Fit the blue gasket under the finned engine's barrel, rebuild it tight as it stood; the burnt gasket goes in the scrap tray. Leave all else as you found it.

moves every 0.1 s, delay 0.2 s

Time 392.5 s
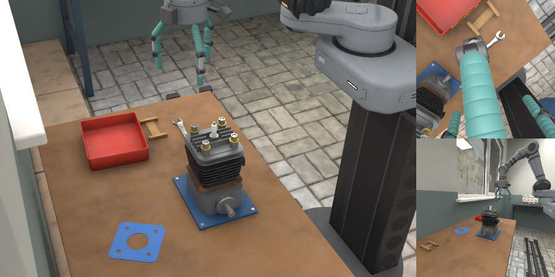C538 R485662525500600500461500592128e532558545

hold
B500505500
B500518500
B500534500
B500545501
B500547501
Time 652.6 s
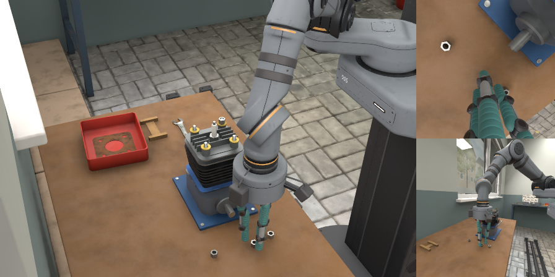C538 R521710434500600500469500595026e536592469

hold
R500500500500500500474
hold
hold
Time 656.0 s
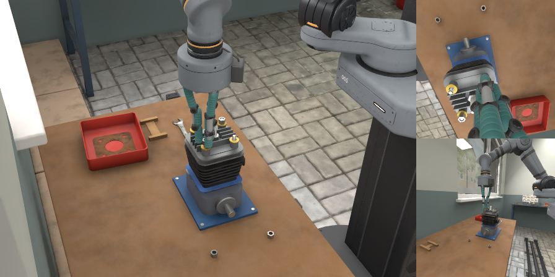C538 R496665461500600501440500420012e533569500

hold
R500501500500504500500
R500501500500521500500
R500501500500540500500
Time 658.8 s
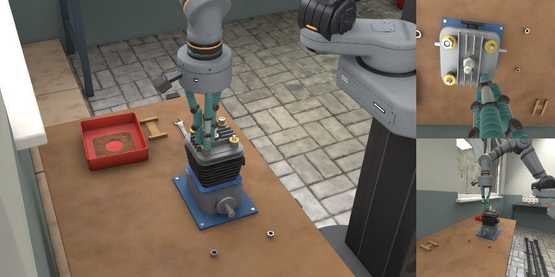C538 R496665461500600500589500454012e534566498

hold
hold
R500500500500501500510
R500500500500501500509
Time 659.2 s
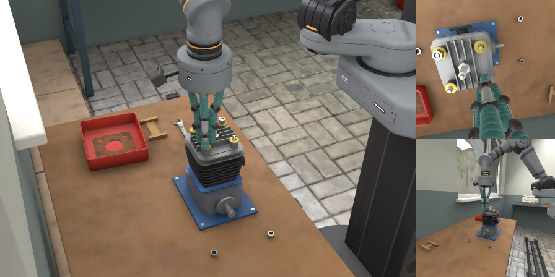C538 R496665461500600500584500446012e534566498

hold
hold
R500500500500496500500
R500500500500477500500
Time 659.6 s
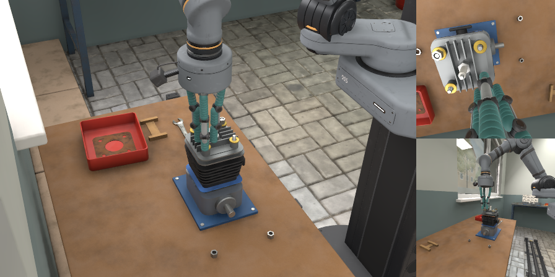C538 R496665461500600500584500445021e534566498

R500500500500458500500
R500500500500449500500
R500500501500447500500
R500500501500447500500
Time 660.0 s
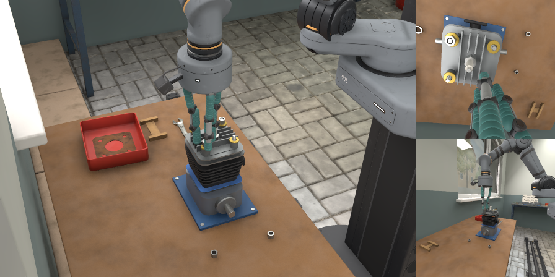C538 R496665461500600500600500495021e534566498

R500500500499447499500
R500500499500447499500
R500500500500447500500
R500500500500447500500
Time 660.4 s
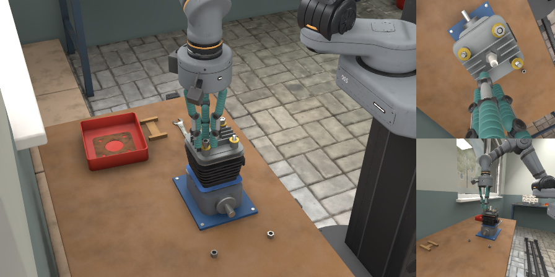C538 R496665461500600500572500569021e534567499

R500500500500448500500e499505504
R500500500500448499500
R500500501500447499500
R500500500499447499500
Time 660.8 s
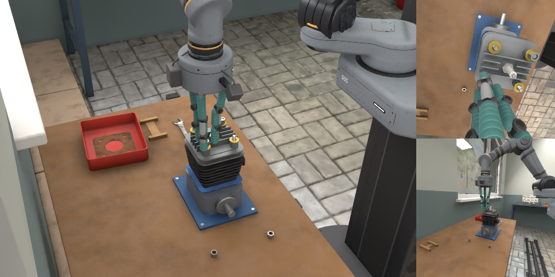C538 R496665461500600500501500600021e534568500

R500500499499447500500
R500500500500447500500
R500500501500447500500
R500500500500447499500
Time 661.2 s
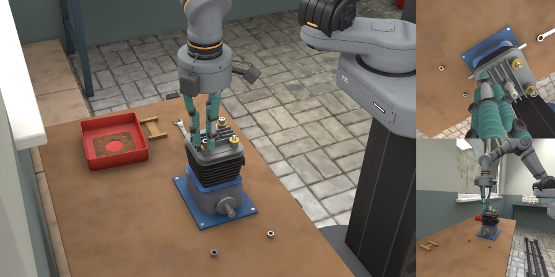C538 R496665461500600500428500569021e534568500

R500500500500447499500
R500500500500448500500
R500500500500448500500
R500500500500447500500
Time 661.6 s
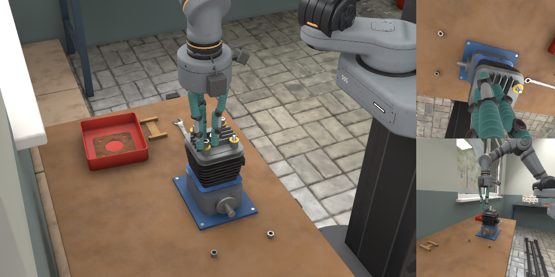C538 R496665461500600500401500487021e533568500

R499500500500447500500
R500500500500447500500
R500500500500447500500
R500500500500447500500
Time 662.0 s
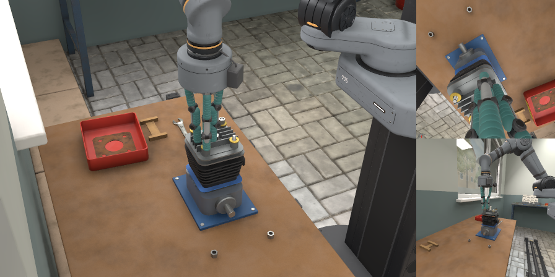C538 R496665461500600500433500425021e533568500

R500500500500451500500
R500500500500470500500
R500500500500490500500
hold
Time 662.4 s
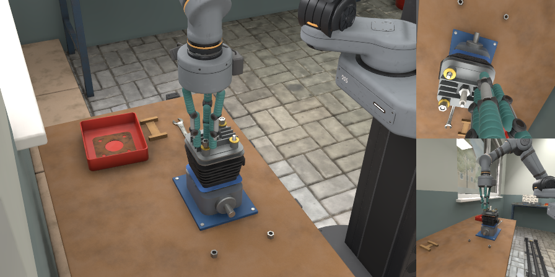C538 R496665461500600500493500400021e534568500

R500500500500500500479
hold
hold
hold
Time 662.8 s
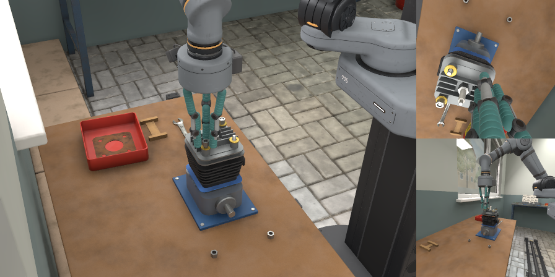C538 R496665461500600500495500400015e533568500

hold
hold
R500500500500504500500
R500500500500523500500
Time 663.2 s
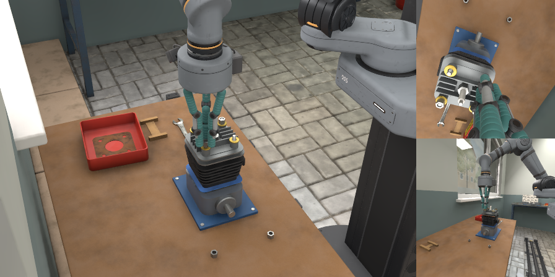C538 R496665461500600500495500400012e534568500

R500500500500542500500e499503501
R500500500500551500500
R500500500500553500500
R500500500500553500500
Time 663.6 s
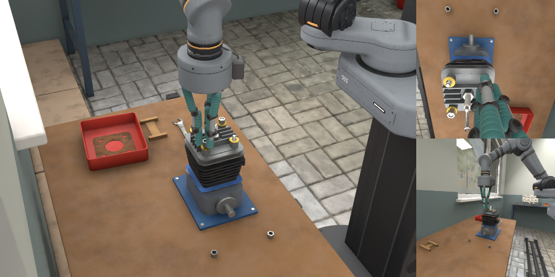C538 R496665461500600500445500417012e533569500

R500500500500552500500
R500500500500552500500
R500500500500553500500
R500500500500553500500
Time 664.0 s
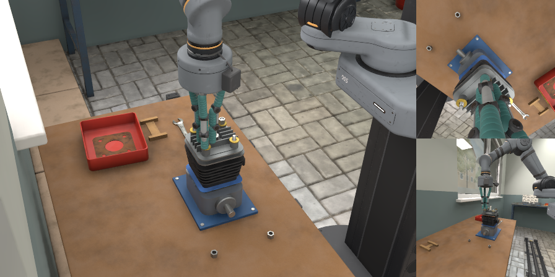C538 R496666461500600500400500492012e533568500

R500500500500553500500
R500500500501553500500
R500500500501553500500e500502501
R500500500500553500500
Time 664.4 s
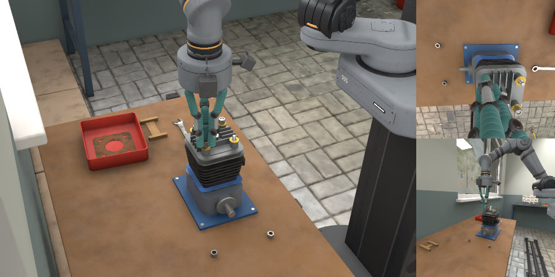C538 R496666461500600500419500559012e533568499

R500500501500553501500
R500500500500553501500
R500500500500553500500
R500500500500552500500
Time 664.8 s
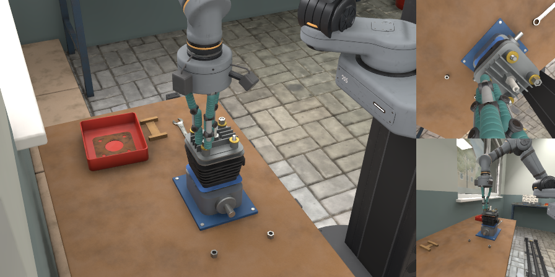C538 R496666461500600500486500599012e534568500

R500500500500552500500
R500500500500553500500
R500500500500553501500
R500500500501553501500
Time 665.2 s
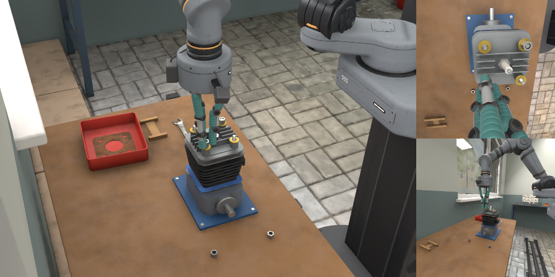C538 R496666461500600500562500579012e533567499

R500500500501553500500
R500500500500553500500e500501501
R500500500500553500500
R500500500500553500500
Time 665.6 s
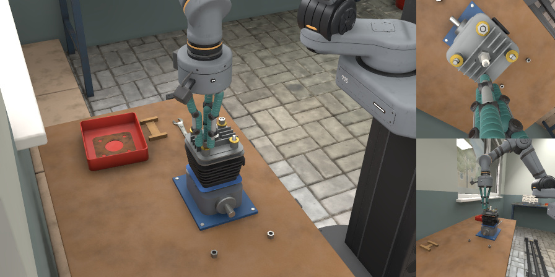C538 R496666461500600500600500510012e534567499

R500500500500549500500
R500500500500530500500
R500500500500510500500
hold
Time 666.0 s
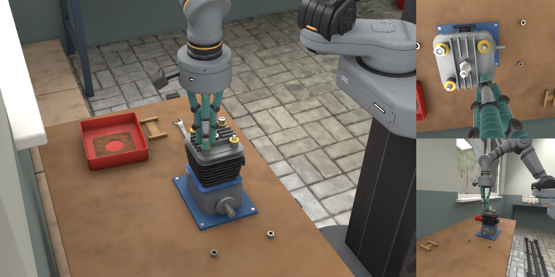C538 R496666461500600500585500447012e534566498

hold
R500500500500500500510
R500500500500500500509
hold
hold
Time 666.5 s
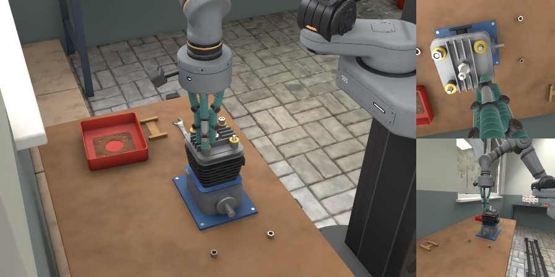C538 R496666461500600500584500446015e534566498

R500500500500488500500
R500500500500467500500
R500500500500452500500
R500500500500448500500
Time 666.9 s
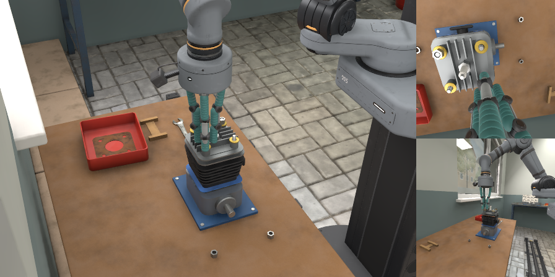C538 R496666461500600500591500458021e534566498

R500500501500447500500
R500500500500447500500
R500500500500447500500
R500500500500447499500
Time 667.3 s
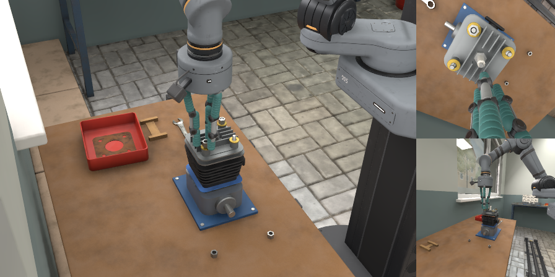C538 R496666461500600500594500535021e534567499

R500500500500447499500
R500500500500448500500
R500500500499447500500e499503504
R500500500500447499500
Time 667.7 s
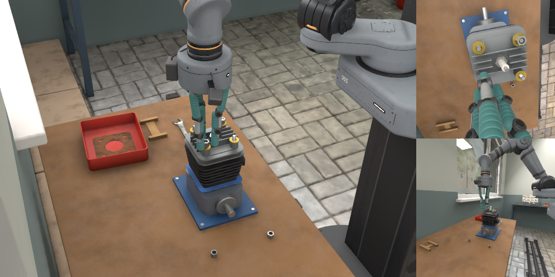C538 R496666461500600500539500592021e534567499

R500500501500448499500
R500500500500447500500
R500500500500447500500
R500500500500447500500
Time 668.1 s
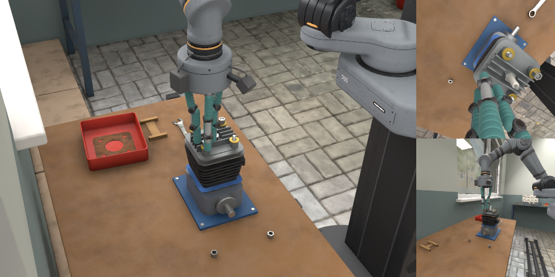C538 R496666461500600500461500592021e534568500

R499500500500447499500
R500500500500447499500
R500500500500448500500
R501500500500448500500
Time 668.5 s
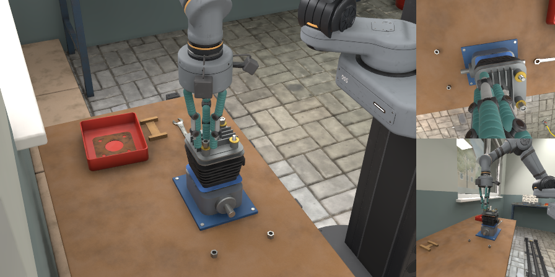C538 R496666461500600500407500536021e533568500

R500500500500447500500
R500500500500447499500
R500500500500447499500
R500500500500447500500
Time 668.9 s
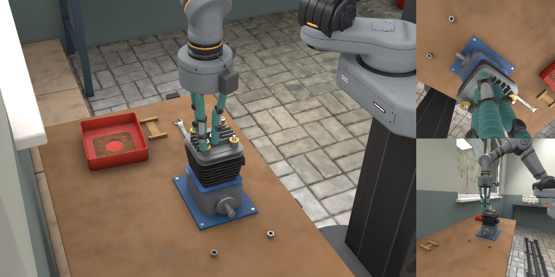C538 R496666461500600500409500458021e533568500

R500500500500447500500e500503502
R500500500500447500500
R500500500500459500500
R500500500500481500500
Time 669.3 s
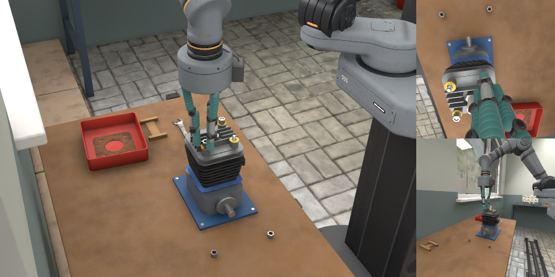C538 R496666461500600500468500405021e533569500

hold
R500500500500500500500
R500500500500500500479
hold
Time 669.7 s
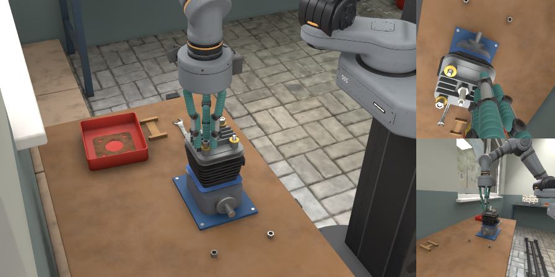C538 R496666461500600500495500400021e533569500

hold
hold
hold
hold
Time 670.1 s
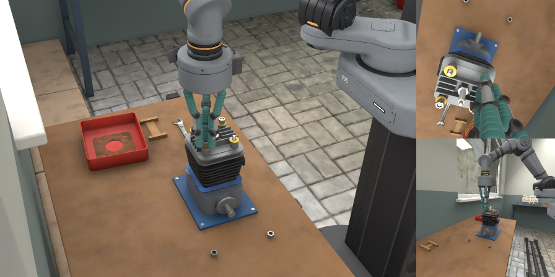C538 R496666461500600500495500400013e533569500

R500500500500512500500
R500500500500534500500
R500500500500548500500
R500500500500552500500
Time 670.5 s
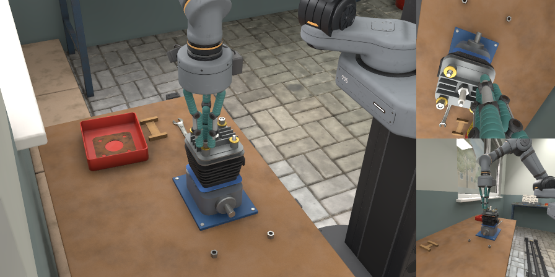C538 R496666461500600500481500402012e533569500

R500500500500553500500
R500500500500553500500
R500500500500553500500
R500500500500553500500e500502502
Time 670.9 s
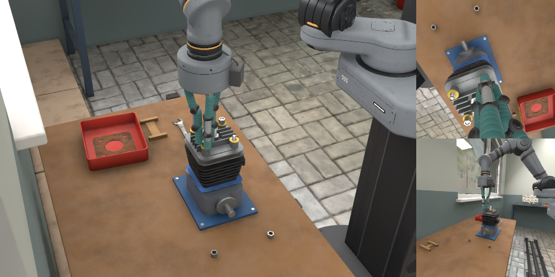C538 R496666461500600500416500445012e533568500

R500500500501553500500
R500500500500552500500
R500500500500552501500
R500500500500553501500
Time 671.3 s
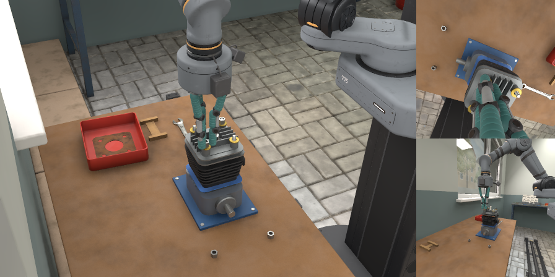C538 R496666461500600500403500522012e533568500

R500500500500553500500
R500500500500553500500
R500500500500553500500
R500500500500553500500
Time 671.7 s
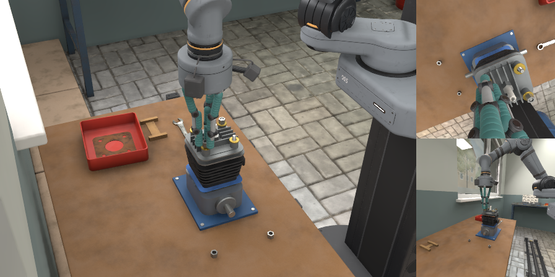C538 R496666461500600500448500586012e534568499

R500500500500553500500
R500500500500553500500e500501501
R500500500500553500500
R500500500500553500500
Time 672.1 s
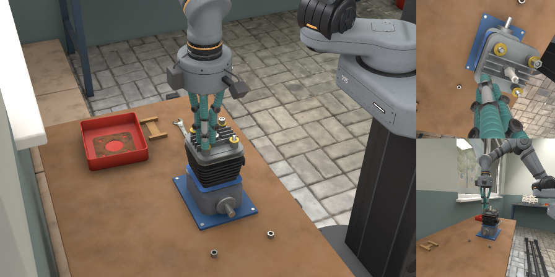C538 R496666461500600500526500596012e534567499

R500500500500553500500
R500500500501552500500
R500500500501552500500
R500500500500553500500
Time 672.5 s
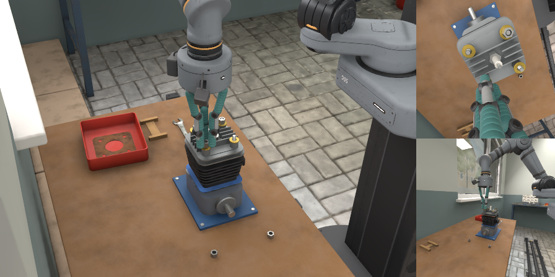C538 R496666461500600500588500548012e534567499

R500500500500553501500e500501501
R500500500501553501500
R500500500500541500500
R500500500500519500500
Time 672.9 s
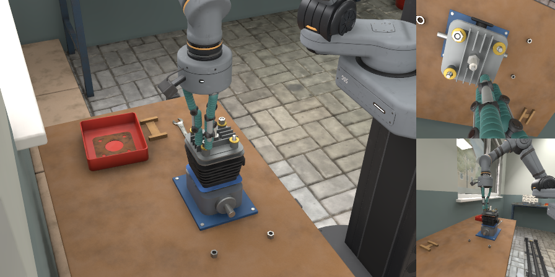C538 R496666461500600500595500470012e534567498

hold
R500500500500500500500
hold
R500500500500500500510
